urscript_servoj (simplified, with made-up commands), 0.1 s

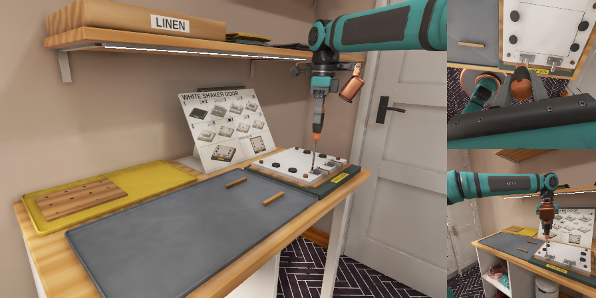R joints -1 -5 94 0 91 128, 599 9 214, 0 0 -100, 80 -60 1, 31. Base. Camera -92 430 352, 94 -18 -30, -19 -98 1
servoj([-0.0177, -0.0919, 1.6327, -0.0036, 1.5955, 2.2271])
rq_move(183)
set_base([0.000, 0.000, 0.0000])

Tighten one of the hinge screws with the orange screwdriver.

servoj([-0.0159, -0.0884, 1.6325, -0.0055, 1.5963, 2.8797])
rq_move(196)
set_base([0.000, 0.000, -0.0004])
